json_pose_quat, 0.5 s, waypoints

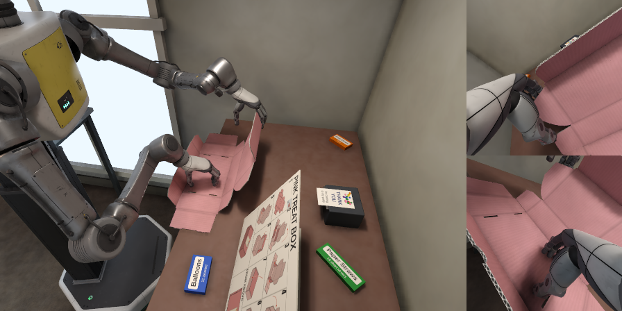R 483 -24 798, 0 1 -100, 99 15 0, 68, tips 12 9 134, 25 94 135, 7 93 134, -11 94 131. L 679 124 953, -2 -2 -100, -98 21 1, 79, tips 11 -5 134, 25 -104 135, 6 -98 135, -12 -99 131. Base. Camera 553 -761 1551, 5 76 -65, 100 -8 -1
{"right": {"position": [0.483, -0.024, 0.798], "rotation": [0.003, -0.652, -0.758, -0.003], "gripper": 0.068, "thumb": [0.012, 0.009, 0.134], "index": [0.025, 0.094, 0.135], "middle": [0.007, 0.093, 0.134], "ring": [-0.011, 0.094, 0.131]}, "left": {"position": [0.679, 0.124, 0.953], "rotation": [0.013, 0.628, -0.778, 0.002], "gripper": 0.079, "thumb": [0.011, -0.005, 0.134], "index": [0.025, -0.104, 0.135], "middle": [0.006, -0.098, 0.135], "ring": [-0.012, -0.099, 0.131]}, "base": [0.000, 0.000, 0.000]}

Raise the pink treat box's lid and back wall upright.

{"right": {"position": [0.482, -0.026, 0.785], "rotation": [0.008, -0.654, -0.756, 0.003], "gripper": 0.071, "thumb": [0.012, 0.010, 0.134], "middle": [0.006, 0.102, 0.138], "ring": [-0.011, 0.095, 0.131]}, "left": {"position": [0.622, 0.142, 0.967], "rotation": [-0.006, 0.627, -0.776, 0.072], "gripper": 0.080, "thumb": [0.011, -0.004, 0.134], "index": [0.024, -0.100, 0.135], "middle": [0.006, -0.099, 0.135], "ring": [-0.011, -0.099, 0.131]}}
